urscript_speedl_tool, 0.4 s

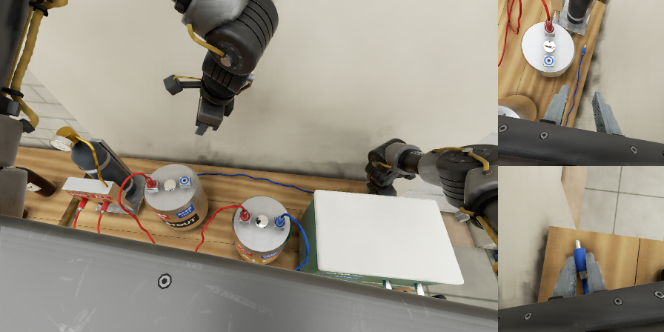R 506 808 360, 43 90 4, 23 -7 -97, 15. L -118 430 381, -41 90 16, 5 -15 99, 36. Base. Camera 1600, 0 86 51, 100 0 0

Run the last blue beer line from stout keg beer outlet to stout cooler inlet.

speedl(in_tool([0.072, 0.053, -0.132, 0.14, -0.39, -0.41]), a=5) # right
rq_move(255) # right
speedl(in_tool([0.000, 0.000, 0.000, 0.00, 0.00, 0.00]), a=5) # left
rq_move(170) # left
set_base([0.000, 0.000, 0.000])
